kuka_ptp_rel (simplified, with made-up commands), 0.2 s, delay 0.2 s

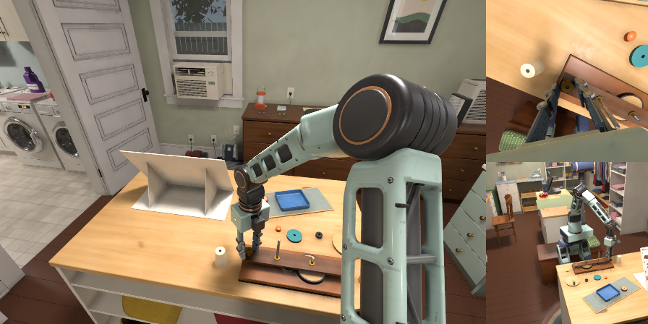R joints 17 32 36 111 -25 45 4, 472 92 81, -1 1 -100, 48 -88 -1, 38. Torso joints 384. Base. Camera 10 131 684, 85 -4 -52, -4 -100 0

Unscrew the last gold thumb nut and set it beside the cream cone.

PTP_REL {A1 -4.71, A2 -1.46, A3 -6.10, A4 0.23, A5 4.98, A6 -1.13, A7 20.56}
